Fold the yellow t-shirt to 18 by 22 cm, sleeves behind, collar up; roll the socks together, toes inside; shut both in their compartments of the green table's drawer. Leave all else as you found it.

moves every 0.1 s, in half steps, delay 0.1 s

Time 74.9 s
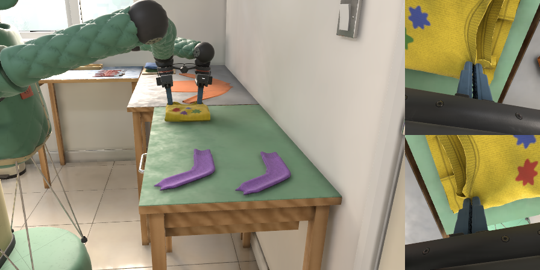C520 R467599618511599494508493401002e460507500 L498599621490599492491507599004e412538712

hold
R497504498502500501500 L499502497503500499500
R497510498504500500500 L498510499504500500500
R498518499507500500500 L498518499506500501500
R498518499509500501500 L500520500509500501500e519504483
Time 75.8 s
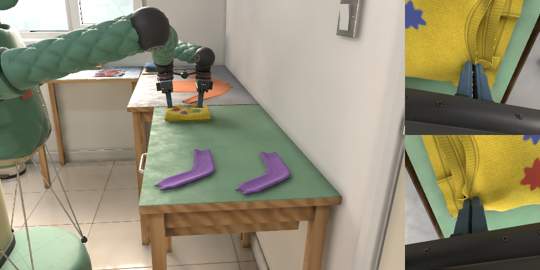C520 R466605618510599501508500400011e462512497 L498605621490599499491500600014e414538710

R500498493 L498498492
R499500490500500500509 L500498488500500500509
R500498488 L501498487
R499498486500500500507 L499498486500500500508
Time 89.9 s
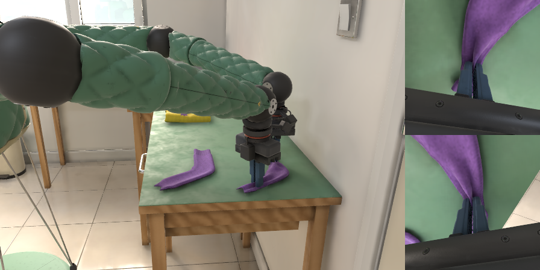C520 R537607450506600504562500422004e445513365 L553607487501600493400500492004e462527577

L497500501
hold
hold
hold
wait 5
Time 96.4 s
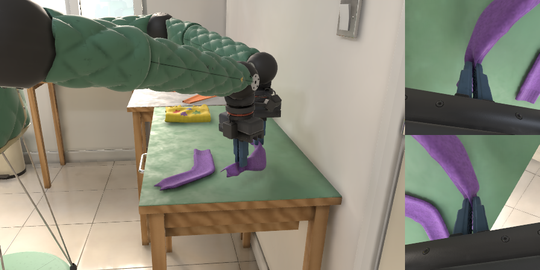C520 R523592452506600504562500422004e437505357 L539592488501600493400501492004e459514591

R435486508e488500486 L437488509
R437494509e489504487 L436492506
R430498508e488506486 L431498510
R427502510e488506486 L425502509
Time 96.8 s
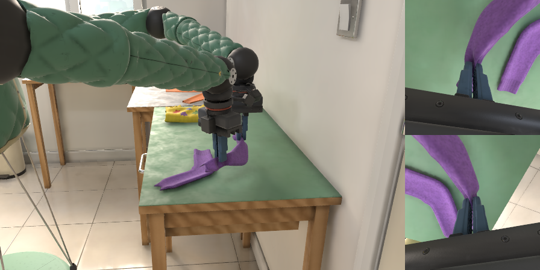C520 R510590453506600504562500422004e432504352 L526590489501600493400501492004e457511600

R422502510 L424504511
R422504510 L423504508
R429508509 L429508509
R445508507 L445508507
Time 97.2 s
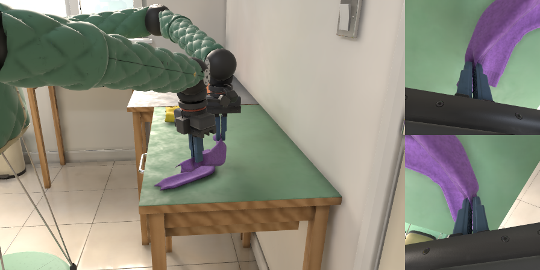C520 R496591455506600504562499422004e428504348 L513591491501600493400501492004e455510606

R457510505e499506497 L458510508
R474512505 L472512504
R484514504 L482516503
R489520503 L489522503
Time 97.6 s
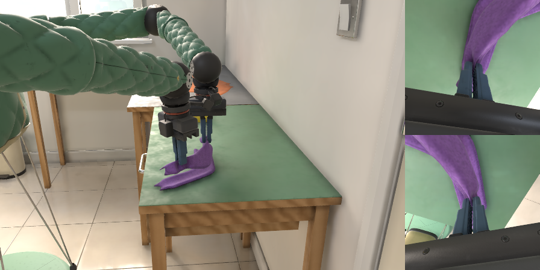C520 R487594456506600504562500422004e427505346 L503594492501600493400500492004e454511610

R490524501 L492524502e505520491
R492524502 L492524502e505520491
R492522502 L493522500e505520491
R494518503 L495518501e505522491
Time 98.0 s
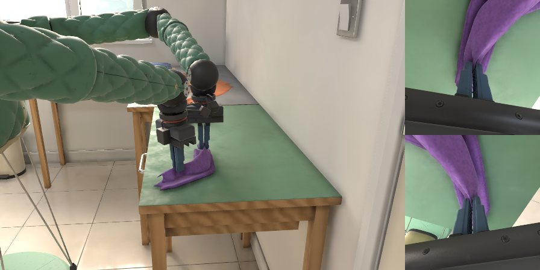C520 R486600456506600504562500422004e427507346 L502600492501600493400500492004e454513610

R495516501 L496514502e504518493
L496508502
hold
hold
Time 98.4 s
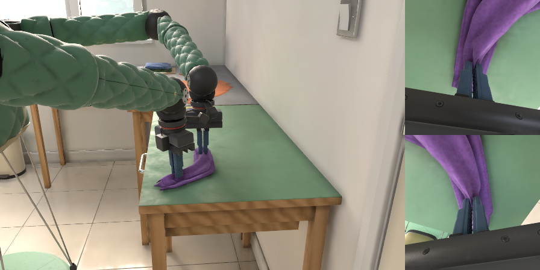C520 R485603456506600504562500422004e428508347 L501603492501600493400500492004e455514609

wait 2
R499500502500500500505 L498498503500500500505
R499502502500500500513 L499500502500500500513
R497502501 L497504501
R497502501500500500518 L497504501500500500510
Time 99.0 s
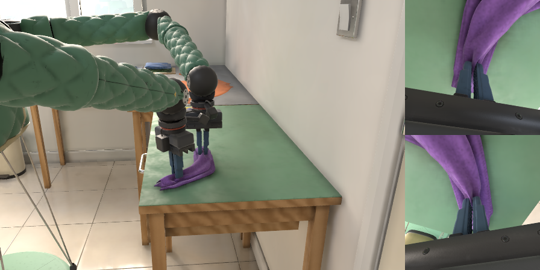C520 R485603456505600504562500422007e428509347 L501603492501600493400500492016e455515610

R499504502 L496504502
R498504503500500500509 L499504502500500500508
R498502503
R497498501500500500503 L497500501500500500503
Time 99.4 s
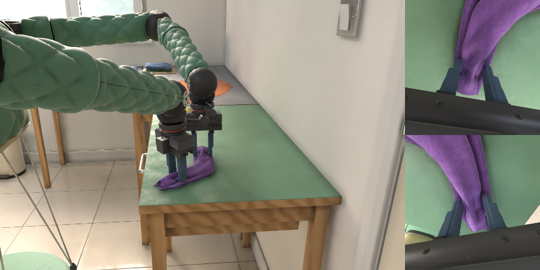C520 R485605456505600504562500422034e428509347 L501605492500600493400500492034e455516609

R497492501 L497492501
R497482501 L497482501
R499468502 L499468502
R499456502500500500504 L498458503500500500504
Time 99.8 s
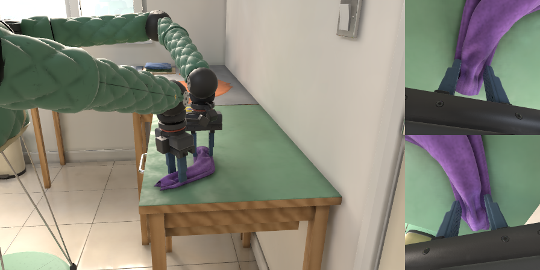C520 R485603456505600505562500422037e427508346 L501603492500600493400500492037e454514610

R497454501 L496454502e499486497
R497456501e500484504 L497454501e499482495
R500462500500498500500 L498460499
R504470498501494498496 L497468501500498500500
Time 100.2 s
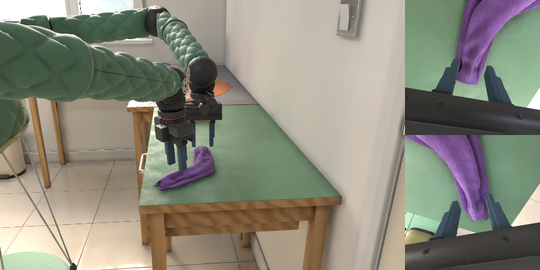C520 R485596456505600505562500422041e426506346 L501596492500600493400500492041e454510610

R509478489502488497500 L497476501
R515482479503480495494 L496478500500496500503
R519482472506474494500 L495480497502494501500
R523482469509468493500 L495480497502492501500
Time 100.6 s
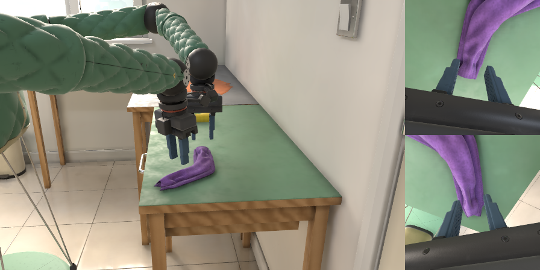C520 R488590453507599507570500429035e421505342 L501590492500600493401500490044e453507610

R525484466509464493500 L493482496502490501500
R528486465509462493495e479516481 L493484496503490499500
R524488468510464492500e480512483 L491486495503490499500
R522490471510464492500 L491488495502490501500
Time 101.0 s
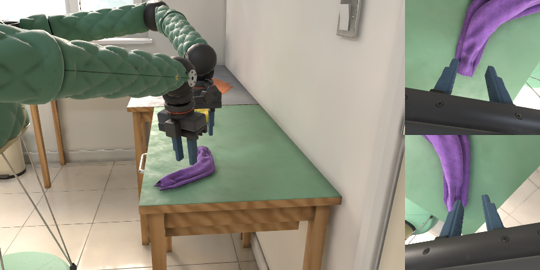C520 R493588446508598516586501449030e415508336 L500587491501600495402500483044e454505608

R513494478510468494500 L491492495502492501500
R509496485509470496497 L491494492503492499500
R507496488511470497500 L487496487503490499500
R506498490511470497500 L482498483501490498500
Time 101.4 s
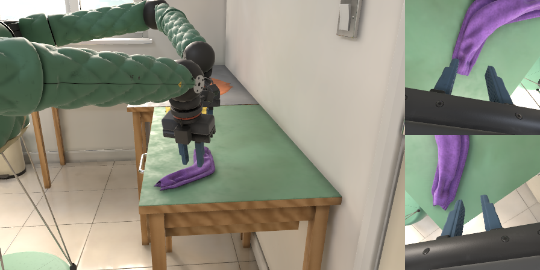C520 R496587441507597525596500471027e410511333 L498586489501600497403500476044e454504606

R504500489511470497500 L478500478501490498500e509498468
R504500489514470496497 L474498473501490498500
R503500490515470498500 L473498468503488499500
R502502492514470499500 L473498468503488499500
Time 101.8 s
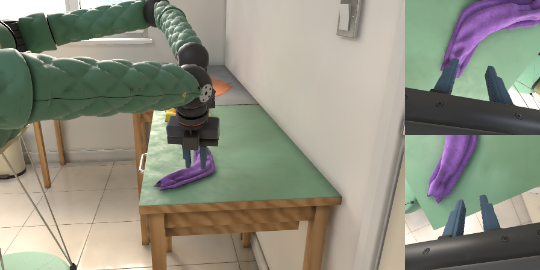C520 R498588438503594535600500492024e408515330 L494586484502600498405501469044e455502601

R504500493513470501500e512512507 L472498465501488498500
R501502494513470501497 L470500464501488498500
R500500496513472501500 L472500465501488498500
R499500497512474500500 L472498465503490499500e511502453
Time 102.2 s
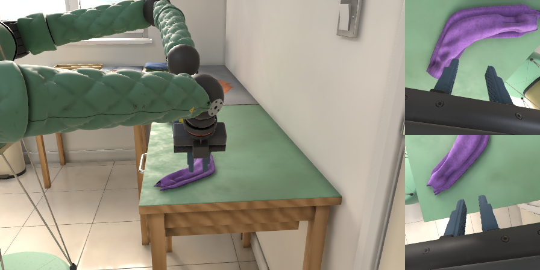C520 R499589437494590544599500514021e408518330 L489587476503600500408502461044e457501594

R499502497511476502500 L475498467503490499500e510502455
R498502499510476503497 L479500469501490498500e509504457
R498504503509478505500 L482504471501490498500e508506458
R497502505507478504500 L485504470501490498500
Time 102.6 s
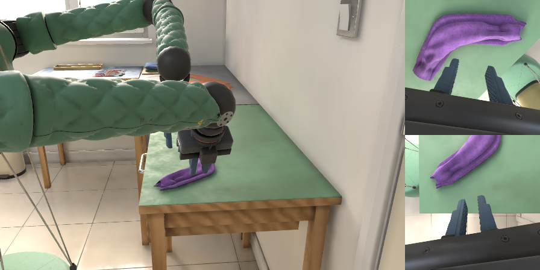C520 R499590436484586549595500531018e410520332 L484587469503600502411504454044e458499587

R494502506508480502500 L483506469501490498500
R491504504508480502500 L483508469502490497500
R491504504507480504500 L483512466502490497500
R491502507507480504497 L486512469502488497500
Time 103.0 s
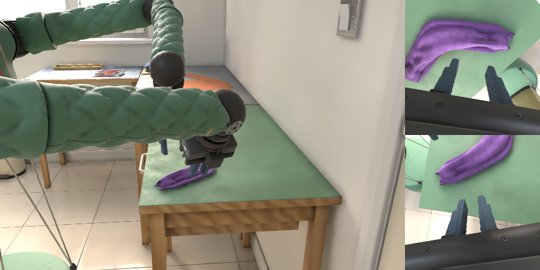C520 R498591436475583550589500545018e413522333 L481589462505600504415506448044e459499579

R491504507507482504500 L487512471502490497500
R490504508507484504500 L489510472500490496500
R491502507507486504500 L489510472500492496500e504508458
R492500505505488503500 L490510478501492498500
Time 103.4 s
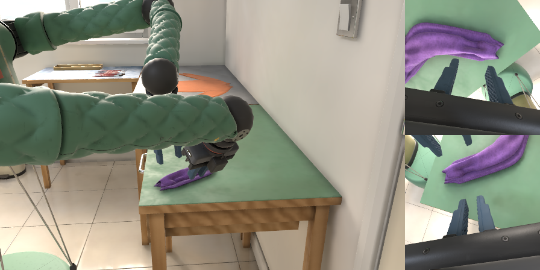C520 R497593437467580550584500555015e415523335 L479592456507600505419508442044e459500574

R494500503503492502500 L492504486501496498500
hold
hold
hold
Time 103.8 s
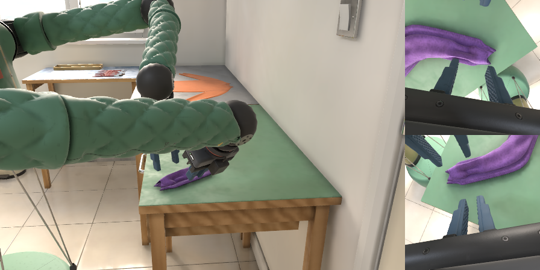C520 R496593438462578551580500560015e417525336 L478594453508600506421510440044e460500570

hold
R496498502502496501500 L496500495500498500500
R496498502502494501500 L494502490501496498500
R496498502502494501500 L495502492
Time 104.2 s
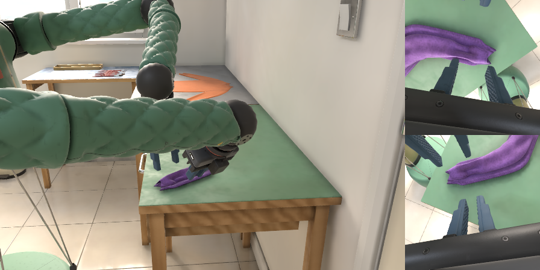C520 R496593438461577551579500561015e417525336 L478594452508600506421510439044e460500568

L497498498
hold
hold
hold
hold
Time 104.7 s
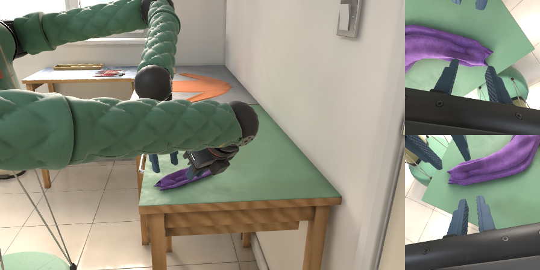C520 R496593438460577550578500562015e417525337 L478595452508599507422511438044e460500568

R497498501500500500511 L497502501
R496498502500500500523 L496508500
R498498503 L496512500
R498498503502500501519 L496514500
R496500502e513502510 L496518500
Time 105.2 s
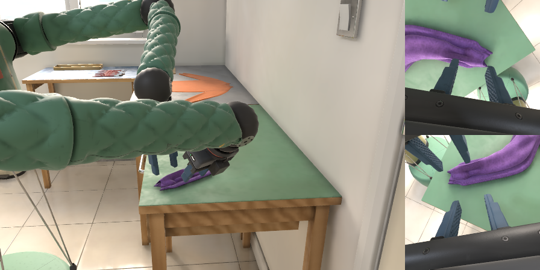C520 R495594438460577550578500562038e417525337 L477596451508599507422511438044e460501567

R496500502502500501512 L494520499
R496500502 L496518500
R496502502499500502512 L496518500
R498500503501500503500 L497514501
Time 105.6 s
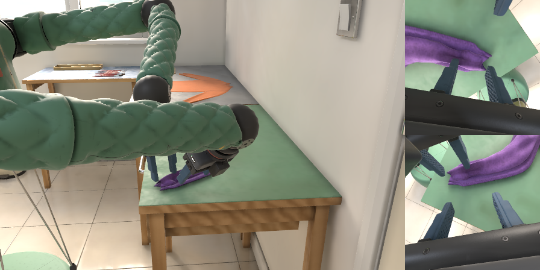C520 R495595438459575551578500562073e418525337 L477602451508599507422511438044e461504566

R497498505502500501512 L499514502
L499514502
R496498502500500500513 L497512501
L496510502
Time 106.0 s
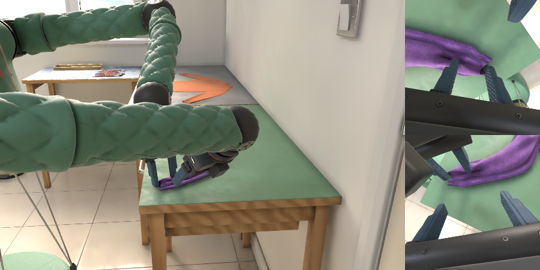C520 R495595439459575552578500562087e418525337 L477605451508599507422511438044e461506566

R496500502502500501500 L498508503
L499504502
L499504502
hold
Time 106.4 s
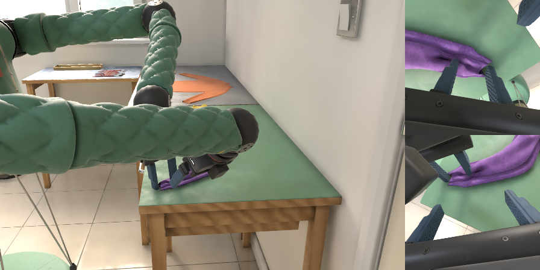C520 R495595439458574552578500562100e418526337 L477606450508599506422510438044e461507565

R499496502
L498504503500500500492
L501504505
L503504506500500500490
L507502509501500498492
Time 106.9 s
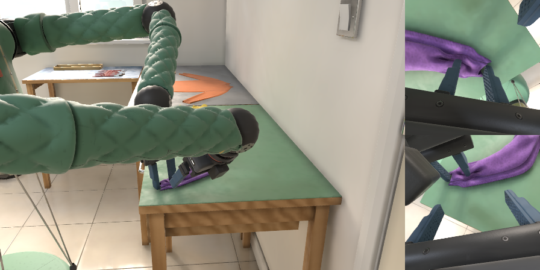C520 R495595439458574552578500562100e418526337 L477606451508600506422510438035e461508566

L507502509501500498490
L507502509498500499493e500508496
L507502509498500499490
L506502510
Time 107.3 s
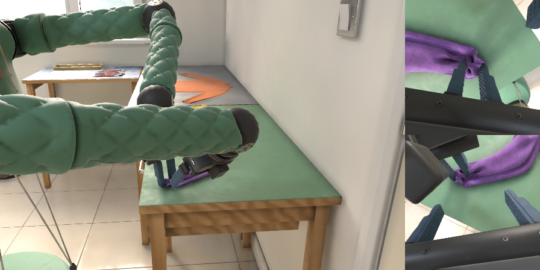C520 R495595439458574552578500563100e418526337 L479606452508599506422510438015e461507566

L505502508500500500493
L507502509500498500493
L505504508
L503504506500500500495
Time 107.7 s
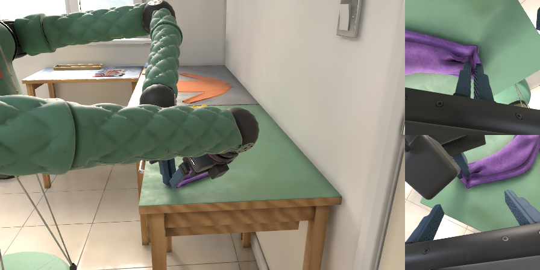C520 R495595439458574552578500562100e418526337 L480606453508599506422510438007e461507567

hold
hold
hold
L500502504
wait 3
L500498504498500503500
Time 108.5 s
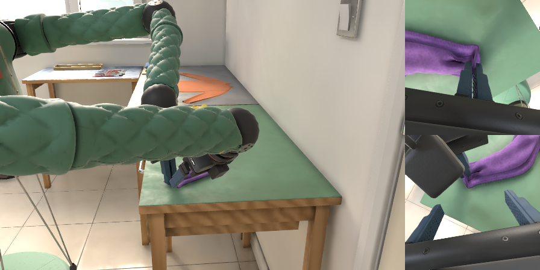C520 R495595439458574552578500562100e418526337 L480606453508599506422510438004e461507568

L500494504493500508500
L501488505490500513500
L501482505486500515500
L502480504485500517500
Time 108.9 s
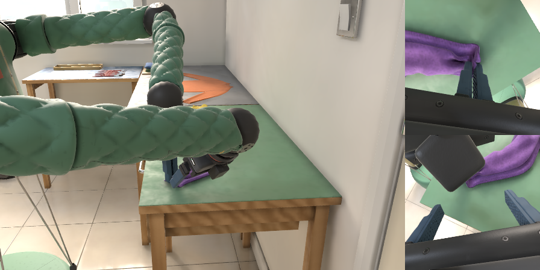C520 R495595439458574552578500563100e418526337 L481604454500600500422500438004e461510573

L502482504484500519500
L502484504483500520500
L503486506482500522500
L503488506481500524500e500556528
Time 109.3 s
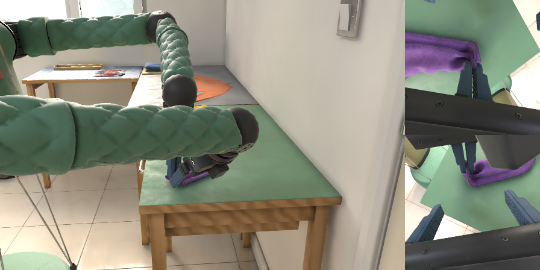C520 R495595439458574552578500562100e418526337 L482602455488599490423485439004e461515579

L505488508480500525500e498554527
Re510498511 L507488509479500527500e497564528
L505490508478500526500e497574521
Re512500507 L507492509479500524500e495568520
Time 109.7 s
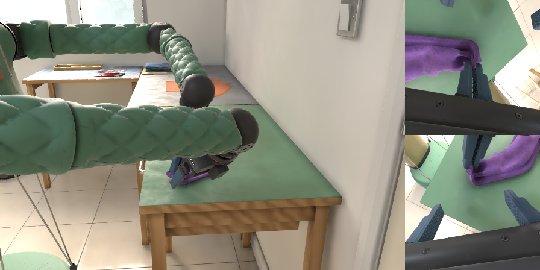C520 R495595439458574553578500562100e418526337 L483600456470593477427462443004e461525587

L505496508479500524500
L507498509480500525500
L508496507480500525500
L505500508481500524500
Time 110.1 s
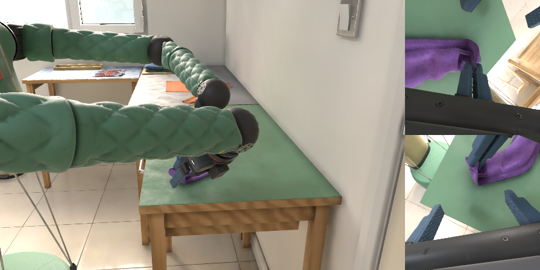C520 R495595439458574552578500562100e418525337 L485599457455582464436443449004e459537592

L505500508480498525500
L507500509481500524500
L507500509482500522500
L503500506484500519500
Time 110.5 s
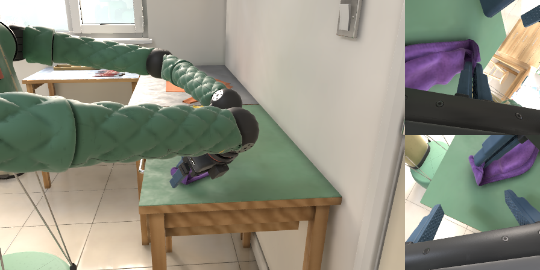C520 R495595439458574552578500562100e418525337 L487600459441566453448425459004e457552594

L501500505487500513500e494534490
L502498504493500508500
hold
hold
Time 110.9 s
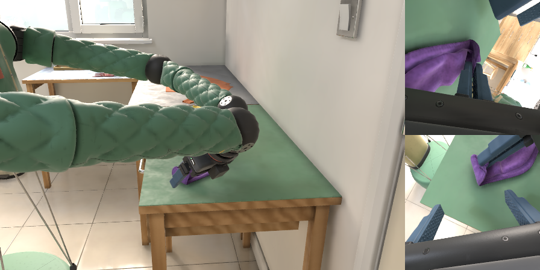C520 R495595439458574552578500562100e418525337 L488600459437559450454419463004e456556595

hold
L500498504499500502500
L503498506
L507500509496500502500
L508500510
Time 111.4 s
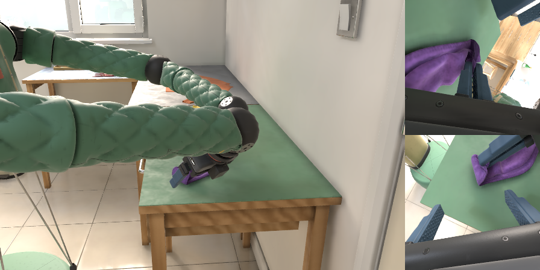C520 R495595439458574552578500562100e418525337 L488600460436558450454419464004e456557595

L510500511498500503500
L510498511
L507500509499500502500
L505498508497500501510
